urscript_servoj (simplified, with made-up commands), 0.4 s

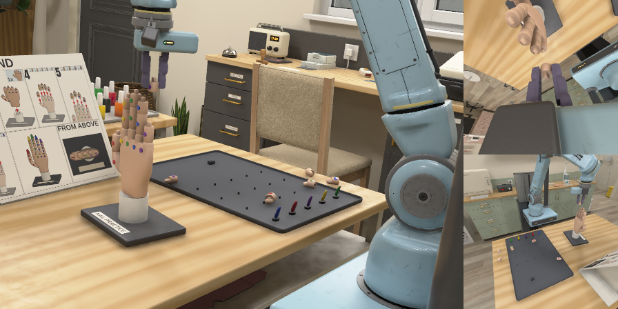R joints -15 20 5 93 -25 80 30, 521 156 283, 0 0 -100, -53 -85 0, 16. Torso joints 502. Base. Camera -269 901 466, 60 -75 -27, -76 -64 10
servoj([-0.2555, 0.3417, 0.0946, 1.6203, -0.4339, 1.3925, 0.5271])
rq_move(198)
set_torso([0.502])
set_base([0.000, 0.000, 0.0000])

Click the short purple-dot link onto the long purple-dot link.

servoj([-0.2600, 0.3600, 0.0927, 1.6641, -0.4010, 1.3135, 0.5805])
rq_move(255)
set_base([0.000, 0.000, -0.0002])
